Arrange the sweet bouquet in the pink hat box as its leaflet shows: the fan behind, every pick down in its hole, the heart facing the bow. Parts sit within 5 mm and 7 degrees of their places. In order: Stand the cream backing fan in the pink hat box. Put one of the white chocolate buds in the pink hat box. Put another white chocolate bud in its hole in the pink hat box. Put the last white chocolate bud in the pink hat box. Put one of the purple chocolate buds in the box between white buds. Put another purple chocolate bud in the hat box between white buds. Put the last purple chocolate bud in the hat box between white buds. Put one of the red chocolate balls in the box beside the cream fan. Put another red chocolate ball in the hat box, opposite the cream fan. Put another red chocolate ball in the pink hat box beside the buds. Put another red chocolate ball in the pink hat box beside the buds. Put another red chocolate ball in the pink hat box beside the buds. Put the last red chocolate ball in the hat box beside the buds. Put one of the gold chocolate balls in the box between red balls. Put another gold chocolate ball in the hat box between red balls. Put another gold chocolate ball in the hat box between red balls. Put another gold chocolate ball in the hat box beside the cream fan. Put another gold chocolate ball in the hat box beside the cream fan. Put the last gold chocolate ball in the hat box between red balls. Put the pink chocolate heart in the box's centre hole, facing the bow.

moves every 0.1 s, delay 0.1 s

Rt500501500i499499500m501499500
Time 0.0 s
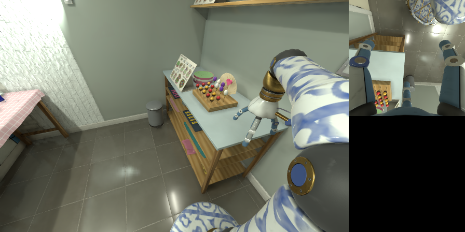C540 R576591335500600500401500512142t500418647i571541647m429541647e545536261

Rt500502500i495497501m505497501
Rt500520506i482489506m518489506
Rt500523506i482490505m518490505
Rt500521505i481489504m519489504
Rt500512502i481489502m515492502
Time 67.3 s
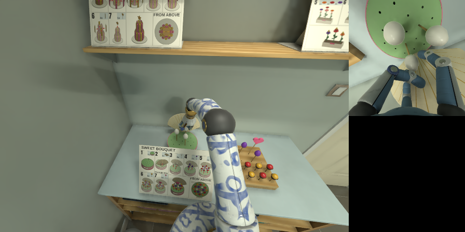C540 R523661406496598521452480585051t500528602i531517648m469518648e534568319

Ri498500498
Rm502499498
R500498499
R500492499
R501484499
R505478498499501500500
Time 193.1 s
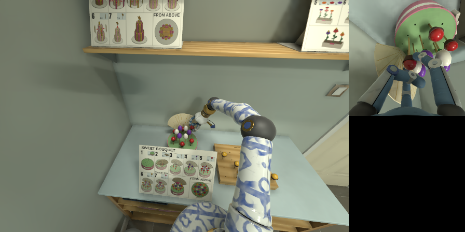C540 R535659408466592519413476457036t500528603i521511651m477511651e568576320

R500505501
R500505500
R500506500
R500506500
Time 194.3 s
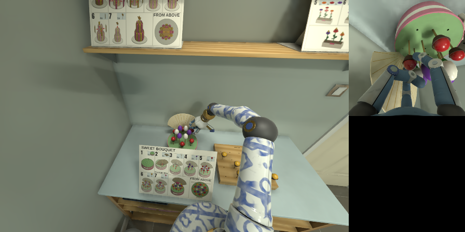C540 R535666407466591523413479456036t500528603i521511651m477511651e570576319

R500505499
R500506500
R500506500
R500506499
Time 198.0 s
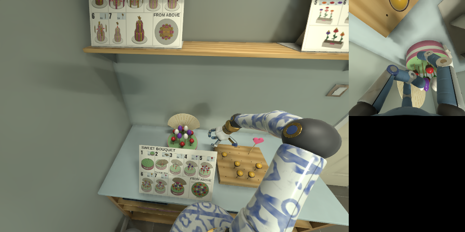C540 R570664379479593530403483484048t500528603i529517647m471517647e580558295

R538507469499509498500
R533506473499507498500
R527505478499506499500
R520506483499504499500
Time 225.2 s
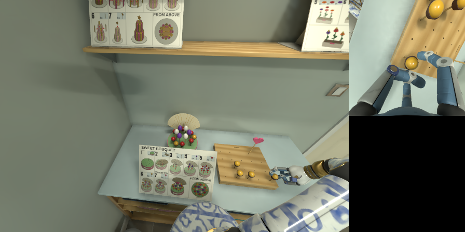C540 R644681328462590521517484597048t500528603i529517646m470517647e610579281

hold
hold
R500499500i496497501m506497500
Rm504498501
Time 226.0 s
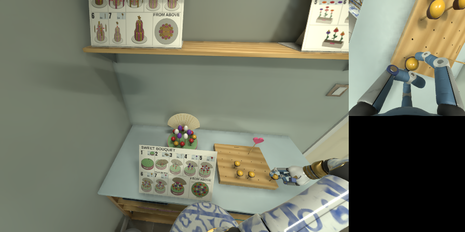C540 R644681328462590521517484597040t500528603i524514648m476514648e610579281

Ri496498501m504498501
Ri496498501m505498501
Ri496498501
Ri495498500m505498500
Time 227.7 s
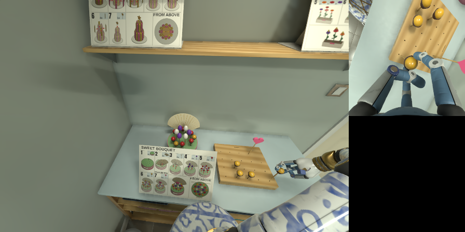C540 R642660329462590521517484597036t500528603i523512651m479511650e603567279

R462472516
R454478519
R450485521
R448489522
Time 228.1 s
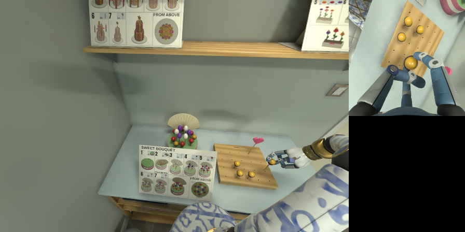C540 R624650337463590521517484597036t500528603i523512651m479511650e591556279

R448493522
R448495522
R448496522499500501500
R447496521
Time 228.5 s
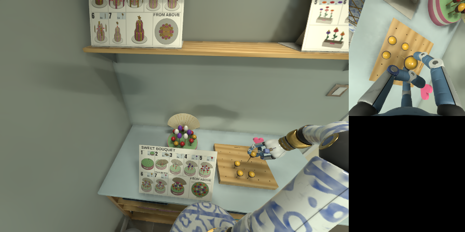C540 R602648346462590521517485597036t500528603i523512651m479511650e580550280

R447496522
R447496522
R448496522
R448496521
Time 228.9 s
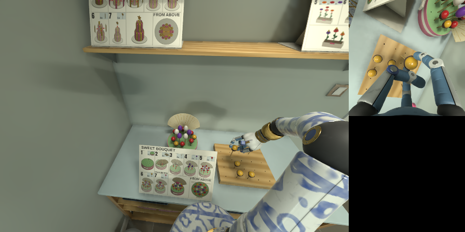C540 R580646355462590520517485597036t500528603i523512651m479511650e571546282

R448496521
R448496522
R447496522
R447497522
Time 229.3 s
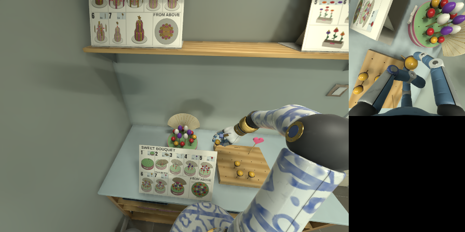C540 R558645364462590520517485597036t500528603i523512651m479511650e563545285

R448498521
R448501521
R450506521
R455512519
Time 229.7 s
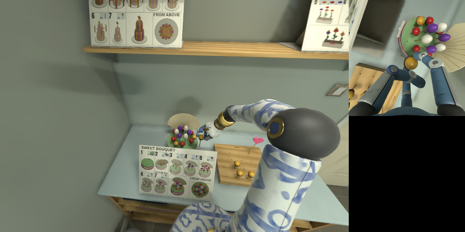C540 R536646373462590520517485597036t500528603i523512651m479511650e558546291

R465518515
R476522510
R488522505
R496518502
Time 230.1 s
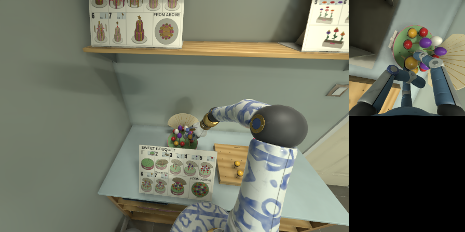C540 R525653377462590520517485597036t500528603i523512651m479511650e555549297

R499510500
R500504500500500500500
hold
hold
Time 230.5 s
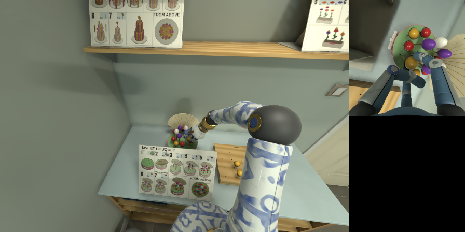C540 R525657378461590520517485597036t500528603i523512651m479511650e556552300

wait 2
R500501499
R500503499
R500505500
R499506500
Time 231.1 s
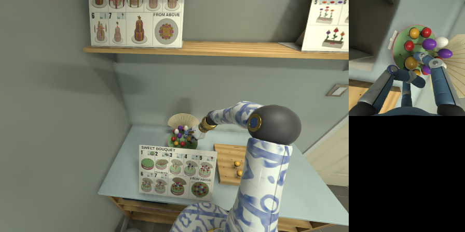C540 R525658377461590520517485597036t500528603i523512651m479511650e556552301

R499506500
R500505499
R500505500
R500506500
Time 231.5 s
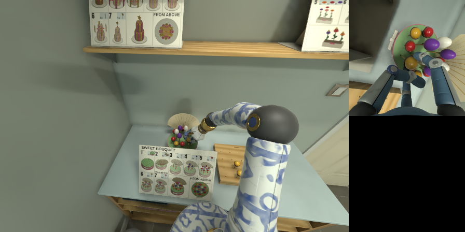C540 R524660377461590520517485597036t500528603i523512651m479511650e557553302

R500506500
R500506499
R500505499
R500506500
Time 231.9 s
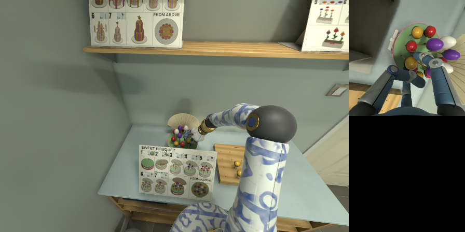C540 R524662377461590520517485597036t500528603i523512651m479511650e557554303

R500506500
R500506500
R500505500
R500505500501500500500
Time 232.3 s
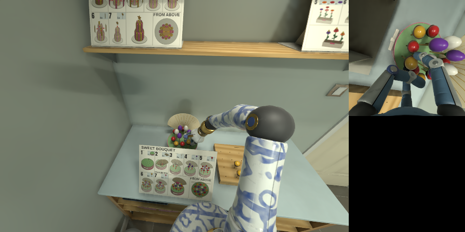C540 R524665377461590520517485597036t500528603i523512651m479511650e558555305

R500505500
R500506500
R500506499
R500506499
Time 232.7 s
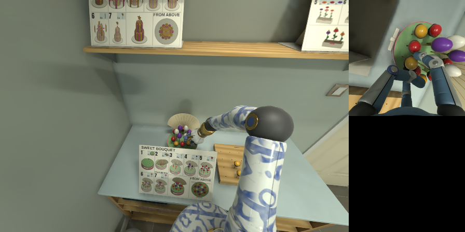C540 R524668377461590521517484597036t500528603i523512651m479511650e558556306

R500505500
hold
hold
hold
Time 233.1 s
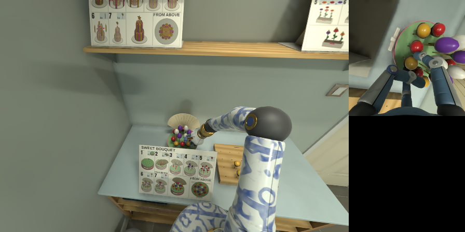C540 R524670377461590521517484597036t500528603i523512651m479511650e559557306

hold
Ri505503500m495503500
Ri506503500
Ri506503500m496502499
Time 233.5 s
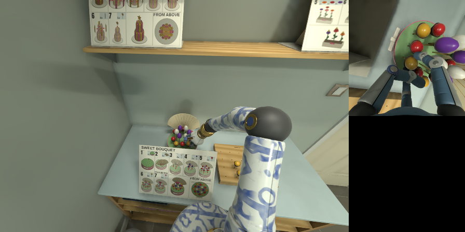C540 R524669377461590521517484597040t500528603i526514651m476513650e559557306

Rm496503499
Ri501501499m496503499
Ri501502499m497503499
Ri502502499
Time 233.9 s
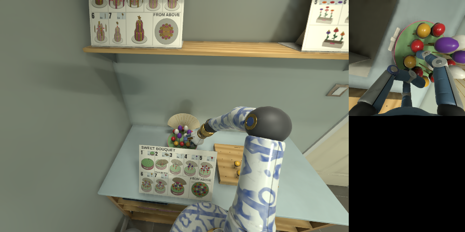C540 R524669377461590521517484597046t500528603i529516650m472516649e559557306

Ri503502499m499501499
Ri502502499m499501499
Ri502501499m499501499
Ri500501499m500500499
Ri500500499m500500499
R501498500i499500498
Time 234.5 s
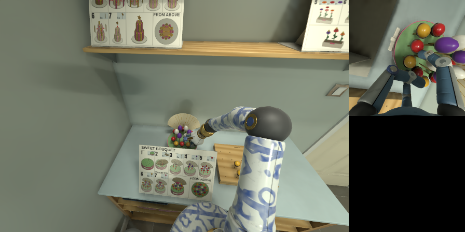C540 R524669377461590521517484597049t500528603i531518649m471517647e559557306

R501492499i499499498
R502483499
R503473498
R505466497
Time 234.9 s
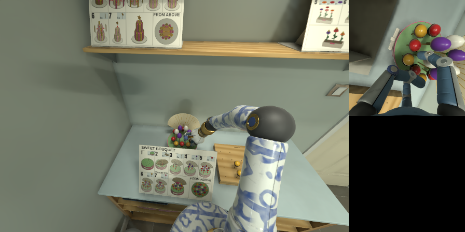C540 R525663377462590521517484597048t500528603i530517647m471517647e558554303

R512466494
R521470491
R534478486
R543487482501499500500
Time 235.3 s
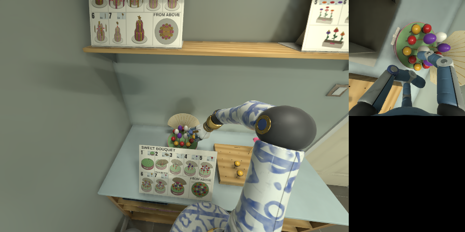C540 R534651373462590522517484597048t500528603i530517647m471517647e558548293

R549496480
R552503479501499500500
R552509479
R552511478501499500500
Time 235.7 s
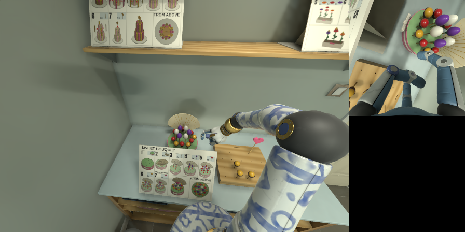C540 R555651365461589523516482597048t500528603i530517647m471517647e565546287

R551512479
R551513479501499499500
R551514479
R551514479501500499500
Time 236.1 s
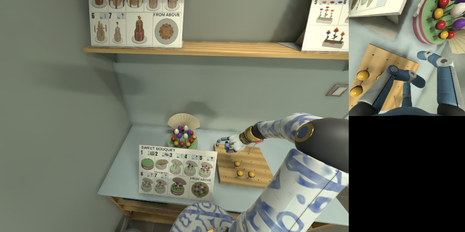C540 R576656356461589524515480597048t500528603i530517647m471517647e574548284

R549515480501500500500
R547517481
R538518485501499499500
R530519488
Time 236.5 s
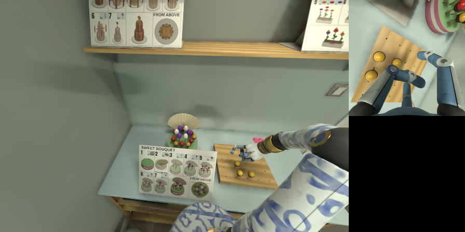C540 R595663348461589525514479597048t500528603i530517647m471517647e584554283

R519518492
R510516496
R503510499
R501503500
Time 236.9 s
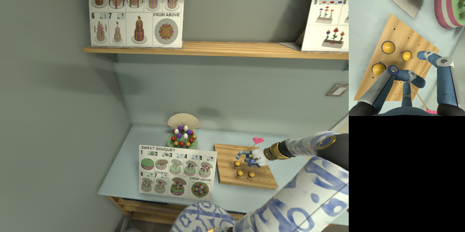C540 R601670346461589525513478597048t500528603i530517647m471517647e589557284

hold
hold
R498507501
R496515502500501500500
R494521503
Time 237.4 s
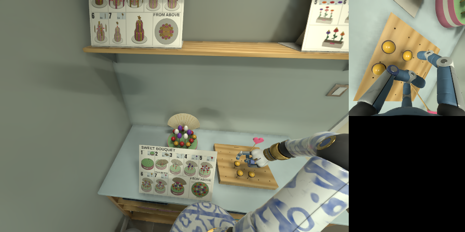C540 R601672346462589525514478597048t500528603i530517647m471517647e591559285

R494522503
R495519502
R497514501
R499508501
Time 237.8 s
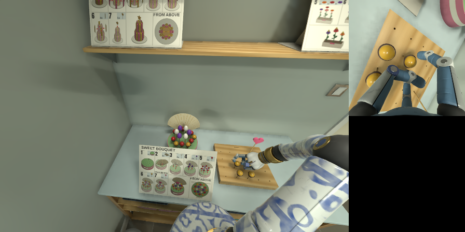C540 R598680347462589525514479597048t500528603i530517647m471517647e594563287

hold
R500500500
hold
Ri494497500m506497500
Ri496498501m504498501
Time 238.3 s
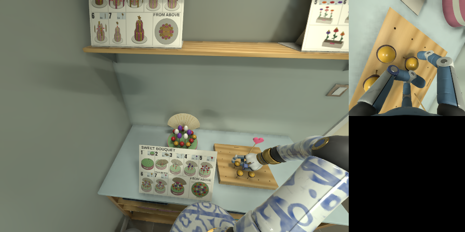C540 R598681347462589526514478597048t500528603i530517647m471517647e594563288

Ri496498501m504498501
Ri496498501m504498501
Ri496498501m504498501
Ri496498501m504498501
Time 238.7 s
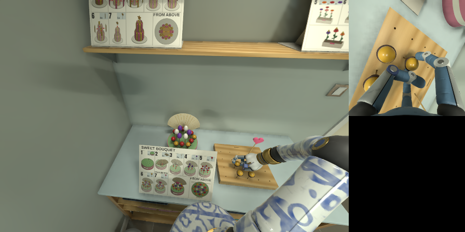C540 R598681347462589526514478597040t500528603i525514648m476514648e594563288

Ri496498501m504497501
Ri496498501m504497501
Rm504497501
Ri495498501m506497500
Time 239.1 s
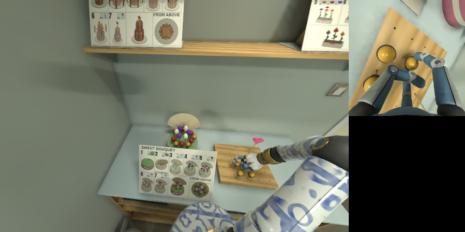C540 R598681347462589526514478597037t500528603i524513650m478512650e594563288

Ri493498500m506497499
Ri493498499
Rm504499499
hold
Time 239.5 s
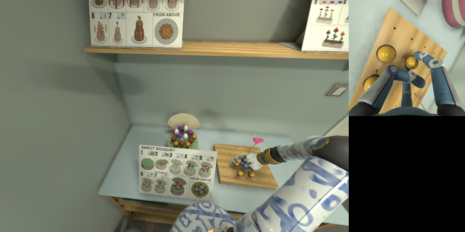C540 R598681348462589526514478597036t500528603i524513651m479511651e594563288

R501501501
R502500501
R502495501
R501487500
R500477500
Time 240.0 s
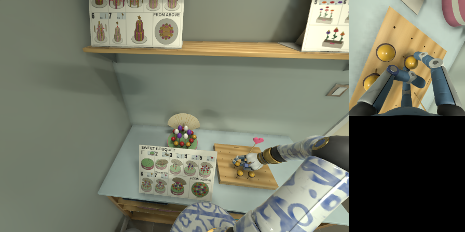C540 R599680348462589526514478597036t500528603i523512651m479510651e593562287

R499470501
R495468505
R490470510
R481474518
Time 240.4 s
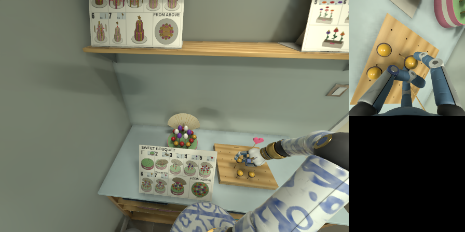C540 R598668349462589526514478597036t500528603i523512651m479510651e586556285

R473476526
R467479532
R464480536
R462482537
